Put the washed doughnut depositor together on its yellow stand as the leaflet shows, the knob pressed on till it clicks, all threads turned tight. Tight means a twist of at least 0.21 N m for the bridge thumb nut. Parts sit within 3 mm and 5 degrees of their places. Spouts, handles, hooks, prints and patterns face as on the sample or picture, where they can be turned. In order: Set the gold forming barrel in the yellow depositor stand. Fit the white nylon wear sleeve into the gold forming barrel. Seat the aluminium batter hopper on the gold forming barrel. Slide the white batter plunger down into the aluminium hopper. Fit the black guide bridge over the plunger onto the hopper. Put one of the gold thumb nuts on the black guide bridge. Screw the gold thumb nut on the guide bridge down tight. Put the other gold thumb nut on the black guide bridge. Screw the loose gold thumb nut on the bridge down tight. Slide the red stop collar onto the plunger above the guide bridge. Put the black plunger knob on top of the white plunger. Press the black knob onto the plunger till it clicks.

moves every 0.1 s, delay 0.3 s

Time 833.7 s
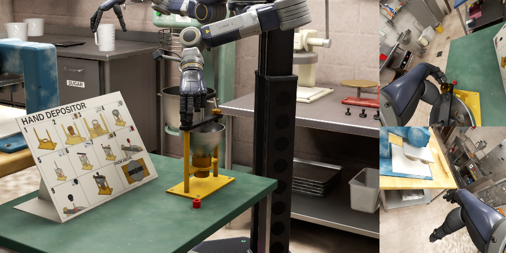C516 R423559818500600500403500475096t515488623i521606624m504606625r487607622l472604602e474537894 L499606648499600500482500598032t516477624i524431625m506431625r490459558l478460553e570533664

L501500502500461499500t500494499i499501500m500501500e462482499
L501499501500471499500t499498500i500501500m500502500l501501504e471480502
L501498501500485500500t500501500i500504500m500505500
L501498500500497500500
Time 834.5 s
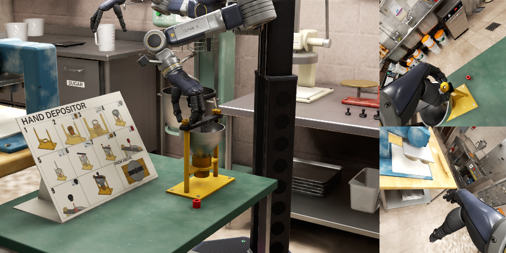C516 R424559818500600500403500475096t515488623i521606624m504606625r487607622l472604602e474537894 L500606648501600500419501558026t515476624i524435625m506435625r490460566l479461560e550529662

L501499500500553500500t501486497i499505499m500505498r500500497e544497506
L501499500500554500500t500484496i499507498m500506498r500500497l501499497
L502499500500553501500t500482495i499508497m500508497e553494516
L502499500500552501500t500480494i499509497r500500497l500500498e554499521
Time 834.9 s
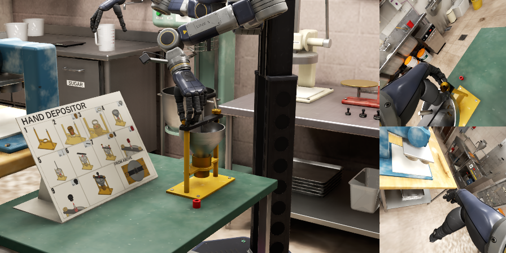C516 R423559819500600500403500475096t515488623i521606624m504606625r487607622l472604602e474537894 L499606648501600500466500594023t516473624i523435625m506436625r491460563l479461557e562525664

L501499500500546500500r500500497l500500498
L501499500500540501500t500478493i499512497m500510496l500500498e535506518
L501499500500535501500t500479493r499499498l500499498e528506515
L501499499499523501500
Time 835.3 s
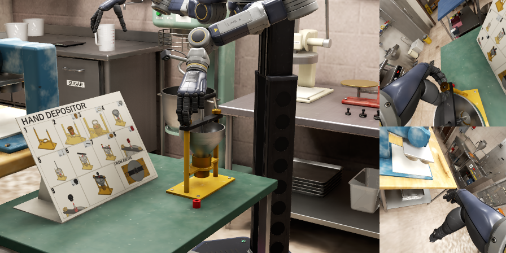C516 R424559818500600500403500475096t515488623i521606624m504606625r487607622l472604602e474537894 L500606649501600500540499592022t516472624i524435625m506436625r491460559l479460554e583524671

hold
Lr500499499l500499499
hold
Lt500482495i498509497m500508497
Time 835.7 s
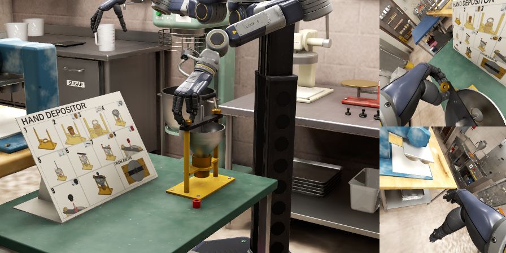C516 R424559818500600500403500475096t515488623i521606624m504606625r487607622l472604602e474537894 L500606649500600499569500573021t516472624i525436625m506437625r490459557l479460552e591525675

Lt500493498i499503499m500503499
L501499500500497500500t500501500i500499500m500499500r500501501l500501501
L501499500500493500500t500502500i500498500m500498500
L501499500500488501500t500502500i500497500m500497500
L501500501500474500500t500503500i500496500m500496500
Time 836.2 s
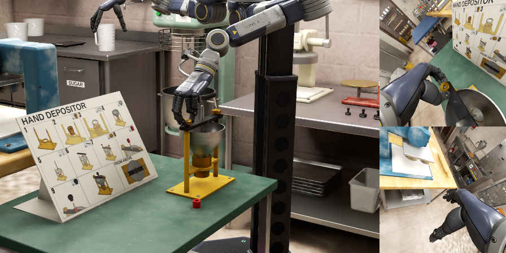C516 R424559818500600500403500475096t515488623i521606624m504606625r487607622l472604602e474537894 L500606648500600499568500573023t516474624i524436625m506436625r490459557l478459551e591525675

L501500501501460500500e470514480
L500499501500454500500i500497500m500497500r500500501l501500501
L500499500499452500500r500500503l501501504e452512478
L500500501500452500500t499500500m500498500r500501504l500501503
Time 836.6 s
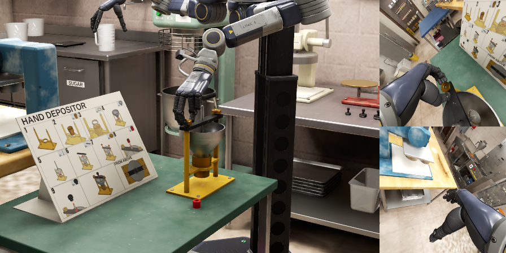C516 R424559818500600500403500475096t515488623i521606624m504606625r487607622l472604602e474537894 L500606648500600500551500586029t516476624i524433625m506433625r490460558l478460552e588529673

L500499501500452499500i499499500r500500506e453513484
L501500502501452499500t500499500r500499504l500500502e451506489
L502501502500453499500t500497500i500502500m500502500r500499504l501500504e454489494
L501500502500460499500t501494499i500502500r500500502e460479499
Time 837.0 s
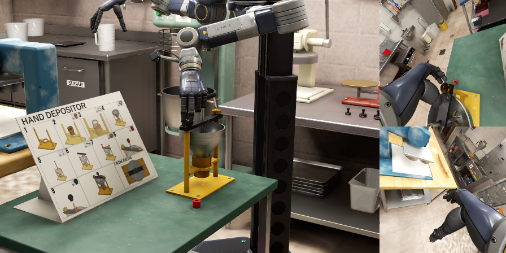C516 R423559818500600500403500475096t515488623i521606624m504606625r487607622l472604602e474537894 L499606648499600500475500597034t515478624i524430625m506430625r490460561l478461555e566536663

L500497501500470499500t500498500e469478502
L501498501500484500500t500501500i500505500m500504500
L501499500500496500500t500501500m500504500
L502500500500506500500i500505500m500504500
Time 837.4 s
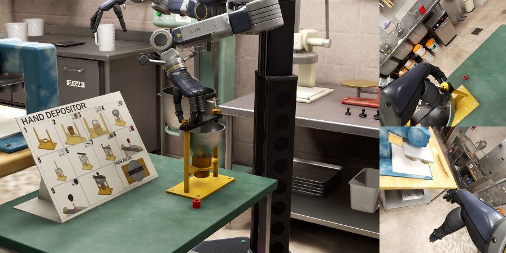C516 R424559818500600500403500475096t515488623i521606624m504606625r487607622l472604602e474537894 L500606648501600500422501562029t515475624i524431625m506431625r490460566l479461559e550529662

L501500500500513500500t501493499i499501499m500501499
L501499501500529501500t501484496i499505498m500505498r500500497l500500498e515488503
L501499501500545500500t502477493i499509497m499508496
L502499500500552500500m499509497r500500497l501500497e543495506
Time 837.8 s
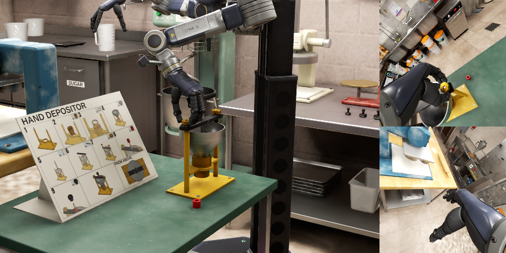C516 R424559818500600500403500475096t515488623i521606624m504606625r487607622l472604602e474537894 L500606648501600500419501558026t515476624i524436625m506435625r490460566l479461559e549529662

L502499500500554500500t501479494i499510497r500500497
L502499500500555501500l501500498
L501499500500554501500r500500497l500500498e557503520
L501499500500548500500r500500497l500500498
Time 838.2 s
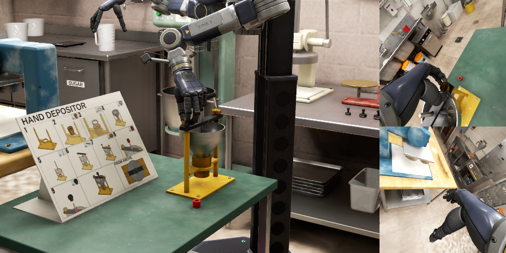C516 R423559819500600500403500475096t515488623i521606624m504606625r487607622l472604602e474537894 L499606648501600500464500593022t516473624i524436625m506436624r490460563l479461557e561525664

L502499500500541500500e536502519
L501499499500535501500t499480494i498511497r500499497l500499498e528503516
L501499499500522501500
L501498499499508501500
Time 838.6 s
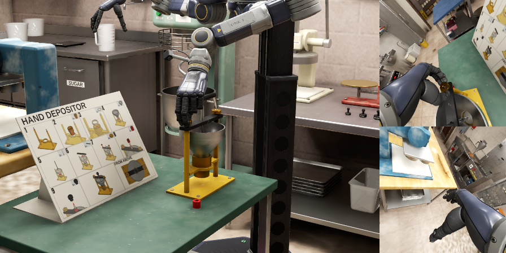C516 R424559818500600500403500475096t515488623i521606624m504606625r487607622l472604602e474537894 L499606649501600500540500592021t516472624i524436625m505436624r491460560l479461554e583525671

L501499499500501501500r499499499l500499499
hold
hold
L502499499500499500500t499483495i499508497m500506497r500499499
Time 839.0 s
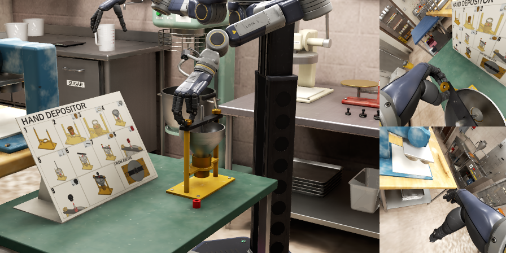C516 R424559818500600500403500475096t515488623i521606624m504606625r487607622l472604602e474537894 L499606649500600499569500573022t516472624i524436625m505436624r491459557l479460552e591525675

L502499499500497500500t500494498i499503499m500502499r500499500
L501499499500493500500t500501500i500499500m500499500r500501500
L501499499500486500500t500502500i500498500m500498500r500501500
L502499500500472500500t500502500i500497500m500497500
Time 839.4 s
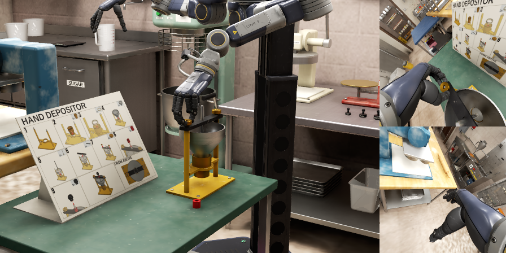C516 R424559818500600500403500475096t515488623i521606624m504606625r487607622l472604602e474537894 L499606649500600500568500573022t516472624i524436625m505436624r490458556l478459552e591525675

L501500501500459500500t500502500i500496500m500496500
L499500501500453500500t500502500e458513476
L499500500500452500500m500498500r500500502l500501502
L500499501500452499500i500499500m500498500r500500504l500501503e450511481
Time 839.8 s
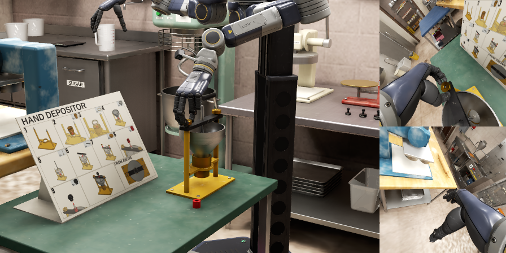C516 R424559818500600500403500475096t515488623i521606624m504606625r487607622l472604602e474537894 L500606648500600500549500587027t516476624i524434625m506434624r490459557l478459552e588528673

L501499502500452499500m500498501r500501503l500501503
L501500502500452499500e454506489
L501500502500454499500t499497500i500501500m501502500r500500506l501501505e453486495
L501500502500461499500t500494499m501502499e462478499
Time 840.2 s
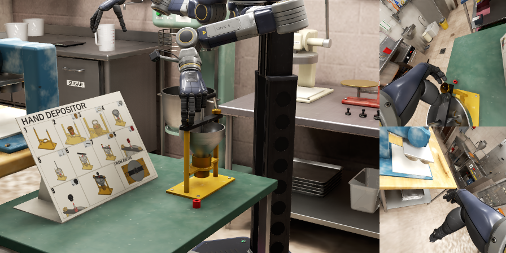C516 R423559818500600500403500475096t515488623i521606624m504606625r487607622l472604602e474537894 L499606648500600500473500596033t515478624i524430625m506430624r490459559l478460554e565536662

L500499501500471500500t500497500i500502500m501503500e472481502
L501498501500485500500t500501500i500504500m500504500
L502499500500497500500m500504501
L502499500500506500500i500504500m500504500
